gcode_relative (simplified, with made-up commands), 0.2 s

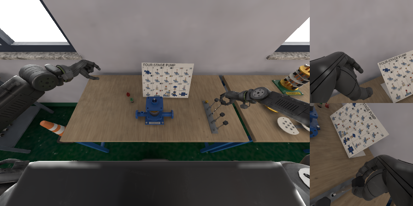R 494 -454 1019, 1 0 -100, 87 49 0, 21, tips 13 22 104, 20 55 106, 5 56 105, -8 34 48, -18 35 43. L 516 278 1244, 30 -50 -81, -94 0 -34, 24, tips 13 -14 104, 13 -64 105, 6 -37 63, -8 -34 56, -18 -33 50. Base. Head 0 57. Camera 123 -1 1589, 54 0 -84, 0 -100 0

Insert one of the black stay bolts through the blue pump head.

T1 G91 G1 X2.6 Y29.1 Z23.1 A-0.1 B0.0 C2.8 S5.6
